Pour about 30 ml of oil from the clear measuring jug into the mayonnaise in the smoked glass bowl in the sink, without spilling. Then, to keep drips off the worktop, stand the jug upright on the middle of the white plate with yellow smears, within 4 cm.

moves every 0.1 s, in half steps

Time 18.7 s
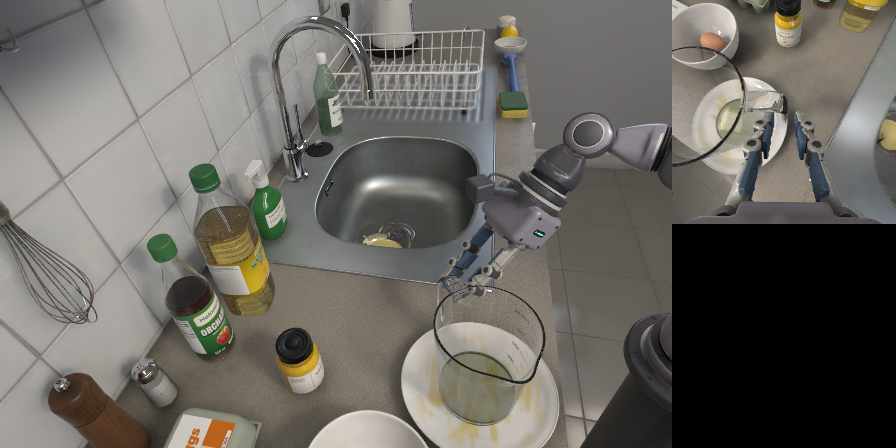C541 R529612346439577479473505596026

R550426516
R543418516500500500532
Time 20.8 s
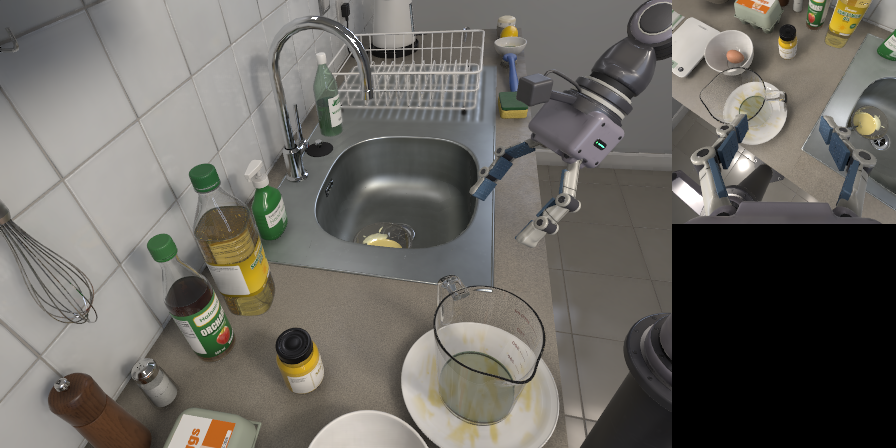C541 R539587349439577479473505596090

done
